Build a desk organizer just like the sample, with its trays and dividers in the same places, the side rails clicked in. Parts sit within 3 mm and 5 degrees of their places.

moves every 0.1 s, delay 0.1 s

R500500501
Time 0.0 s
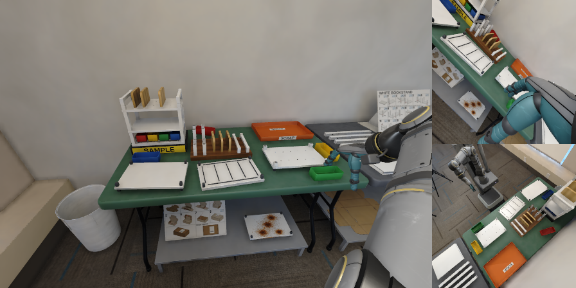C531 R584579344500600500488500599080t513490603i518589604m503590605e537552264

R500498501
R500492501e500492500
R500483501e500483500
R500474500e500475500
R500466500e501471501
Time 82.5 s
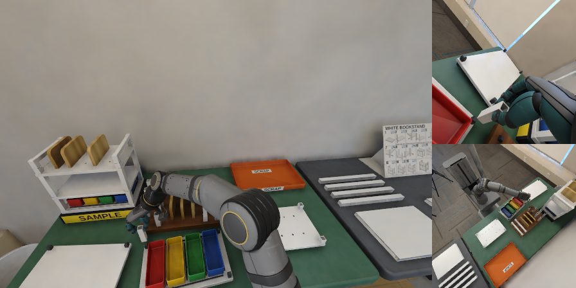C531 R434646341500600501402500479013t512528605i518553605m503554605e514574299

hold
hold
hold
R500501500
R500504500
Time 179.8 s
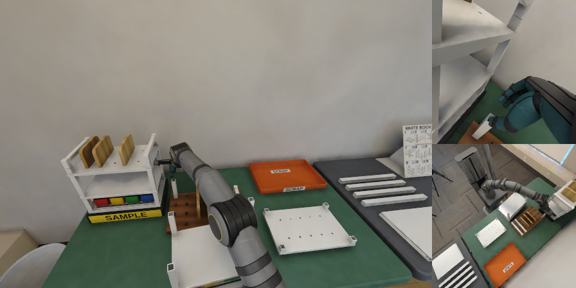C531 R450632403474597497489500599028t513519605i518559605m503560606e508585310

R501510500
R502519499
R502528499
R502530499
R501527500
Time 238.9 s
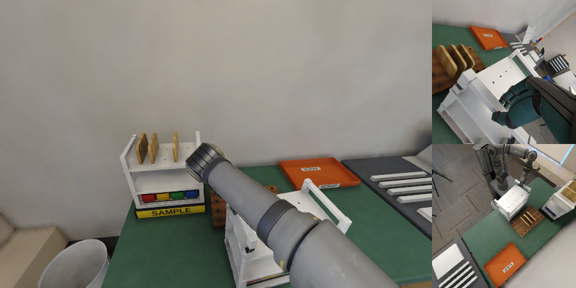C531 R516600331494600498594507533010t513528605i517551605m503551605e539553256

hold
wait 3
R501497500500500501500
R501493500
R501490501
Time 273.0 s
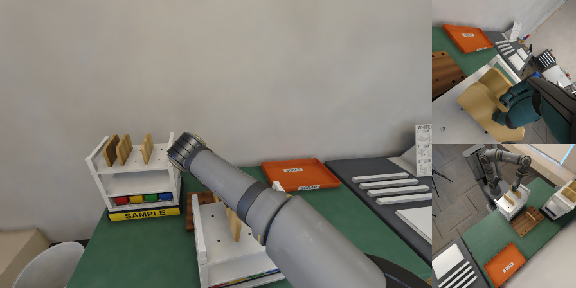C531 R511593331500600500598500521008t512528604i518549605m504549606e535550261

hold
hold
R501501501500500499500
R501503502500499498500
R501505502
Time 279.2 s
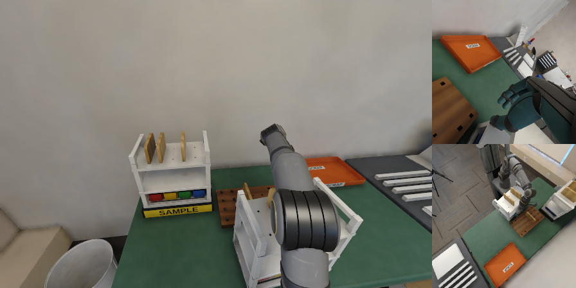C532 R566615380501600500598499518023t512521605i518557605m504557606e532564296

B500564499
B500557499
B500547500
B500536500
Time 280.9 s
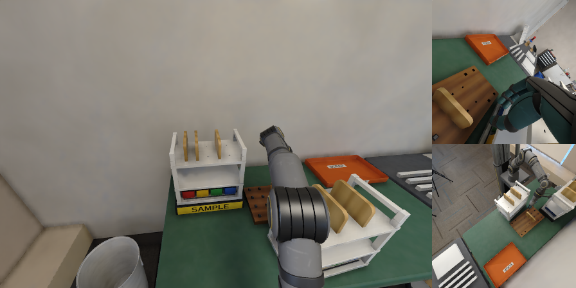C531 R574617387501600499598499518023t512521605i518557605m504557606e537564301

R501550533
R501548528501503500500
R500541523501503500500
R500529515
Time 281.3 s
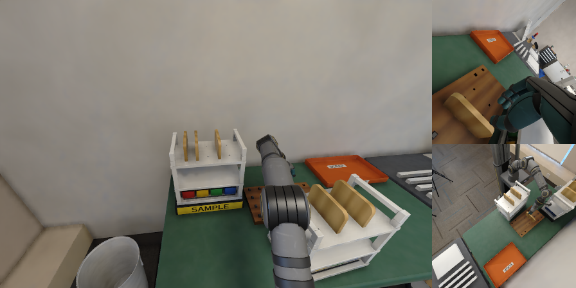C531 R574632396500600500599500515023t512521605i518557605m504557606e537574312

hold
hold
hold
hold
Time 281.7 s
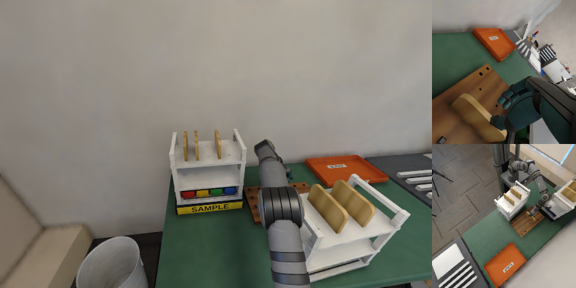C531 R574637399500600500599500513023t512521605i518557605m504557606e537579316

hold
hold
R500499500
R500499499
hold
hold
R500499500
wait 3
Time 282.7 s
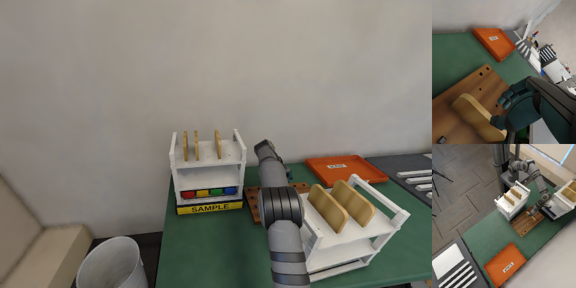C531 R574637399500600500599500513023t512521605i518557605m504557606e537579316

R500510500
R500520500
R500529500499500501500
R500532500
R500528499
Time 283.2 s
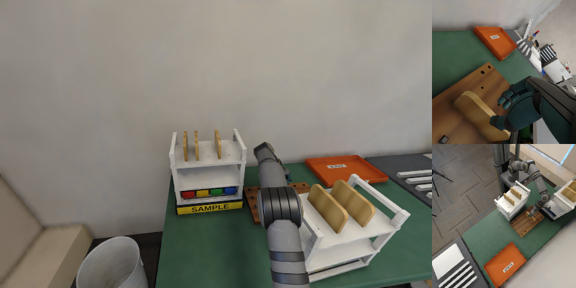C531 R574641399500600500599500513023t512521605i518557605m504557606e537580316

R500523499500500500500
R500515499
hold
R501503500
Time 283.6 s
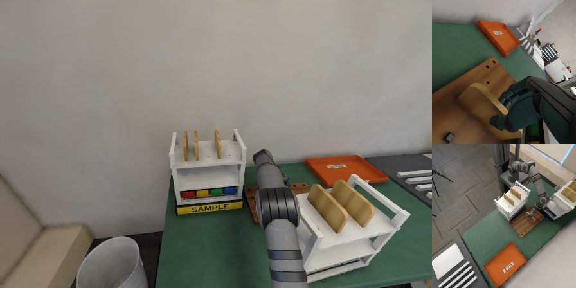C531 R574649399500600499599500513023t512521605i518557605m504557606e536582318

Rt501504500i500497500m500496500
Rt501506500i500495500m500494500
Ri500495500m500494500
Rt500505500i500495500m500494499
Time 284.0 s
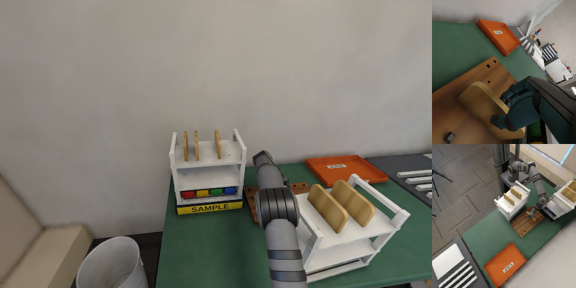C531 R574650399500600500599500513017t513524605i518554605m504554606e536582318

Rt500505500i500495500m500494499
Rt500505500i500495500m500494500
Rt500501500i500497500m500499500
Rt500506498i500497499m500499499
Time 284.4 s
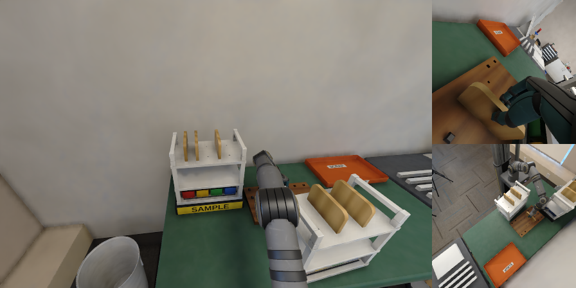C531 R574650399500600500599500513009t513528605i518549606m504549606e536582318

Rt501511496i500495498m500498498
Rt501513495i499494497m500496498
Rt501512496m500496498
Rt501512496i499492497m500494498
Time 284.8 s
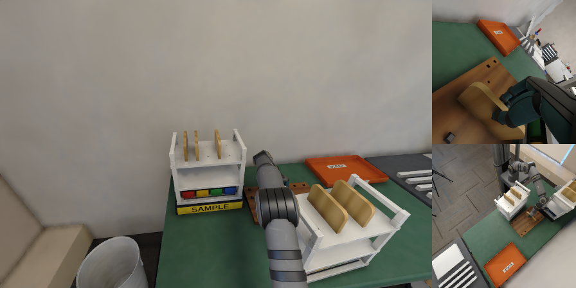C531 R574650399500600500599500513007t513529605i518549606m503550606e536582318

hold
hold
R500489500t501511497i500493498m501495498
R500478500501498500500t500510497
R499461497501493500500i500494498m500496498
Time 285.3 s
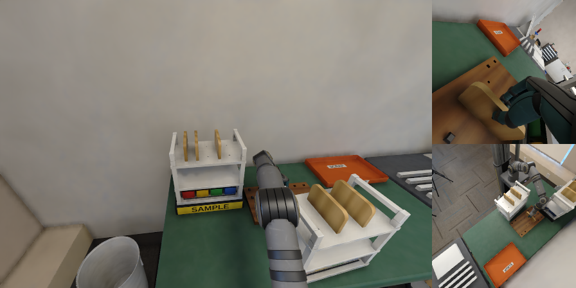C531 R574650399500600499599500513007t513529605i517549605m503549606e536582318

R498449492500485500500t500509497
R497440485500476500500
R495435480500469500500i500495498
R492434475500464500500t501509498
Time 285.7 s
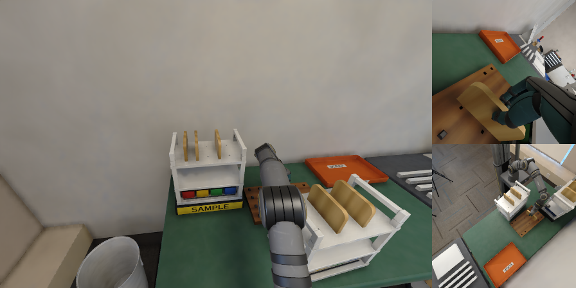C531 R573637397500600500597500524007t513528605i518549605m503549606e537574312

R489434473500461500500
R486436471500460500500
R484438471500460500500
R481440471500461500500
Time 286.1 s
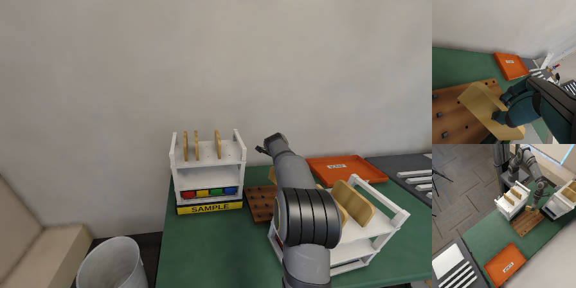C531 R571618390500600500581500558008t513528605i518549605m503549605e539560295

R479442471500462500500
R476445471500462500500
R474446471500462500500
R471448470499462500500
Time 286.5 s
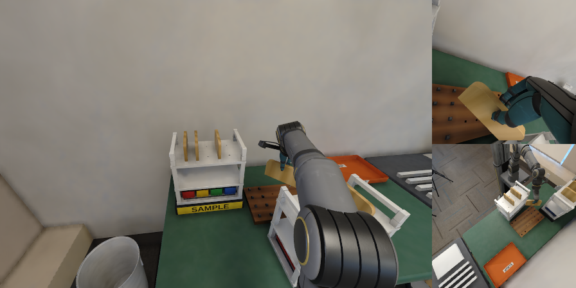C531 R565601381500600501553500585008t513528605i518549605m503549605e540554280

R468448469499461500500
R465449468499460500500
R461450467500459501500
R459451467500459501500
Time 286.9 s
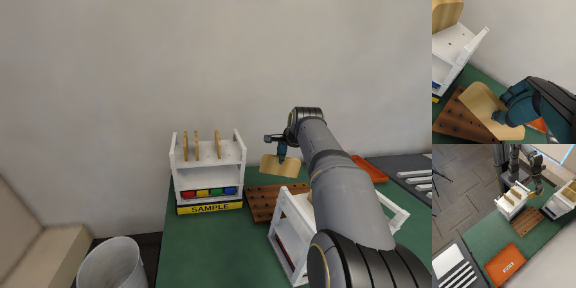C531 R556586372501600500517500599008t513528605i518549605m503549605e540552270

R457452466500459501500
R455454466500458501500
R453456466499458501500
R451458466499458501500
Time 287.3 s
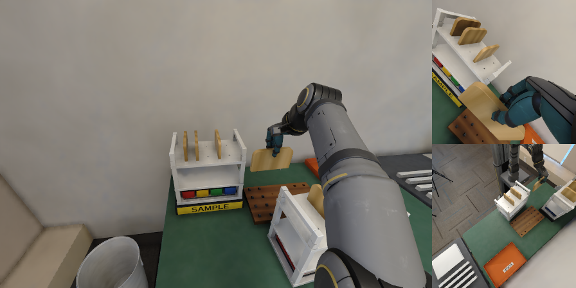C531 R544572362501600501476499597008t513528605i518549605m503549605e539552265

R449460466499458501500
R448462466499458500500
R448464466499459500500
R452468469499463500500
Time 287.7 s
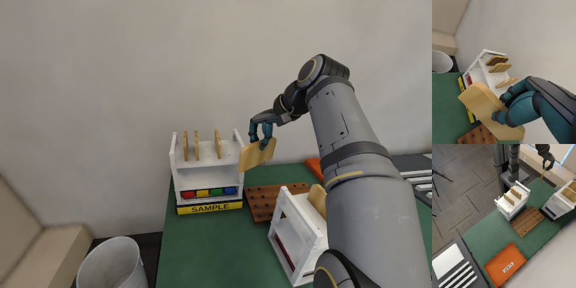C531 R529560352500600501438499578008t513528605i518549605m503549605e539552266

R459474474499468501500
R472482482499478501500
R484490490
hold
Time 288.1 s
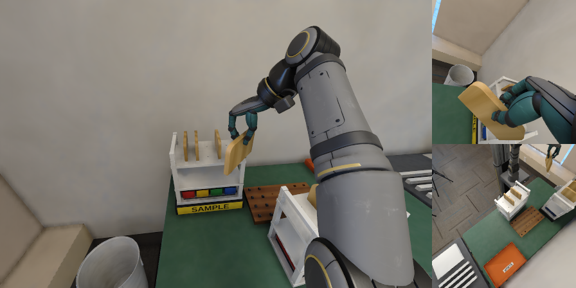C531 R516551343500600501415500553008t513528605i518549605m503549605e538552270

hold
R500500500499499500500
R500500501
Rt499509497
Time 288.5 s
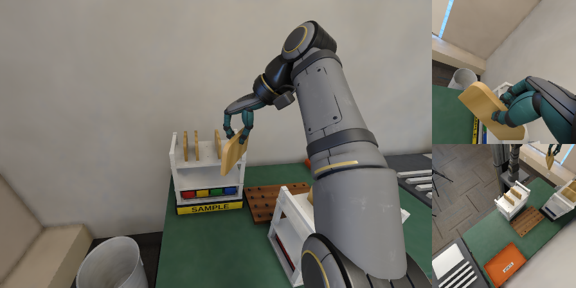C531 R515550342500600501413500548008t513528605i518549605m503549605e538552271

hold
hold
B500492500
B500479500
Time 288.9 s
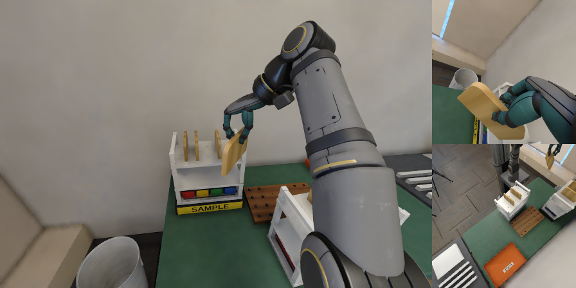C531 R515550342500600500412500548008t512528605i518549605m503549605e538552271

B500463501
B500451501
B500441501
B500436501
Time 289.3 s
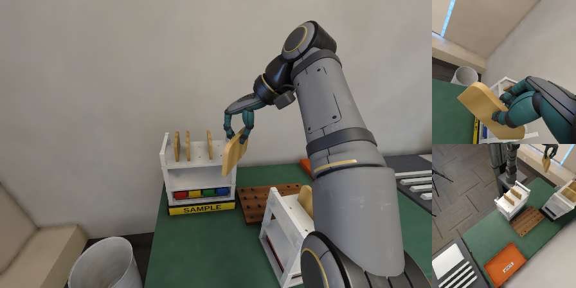C531 R516552343500600500412500548008t512528605i518549605m503549605e540554272

B500435501
B500439501
B500446500
B500458500
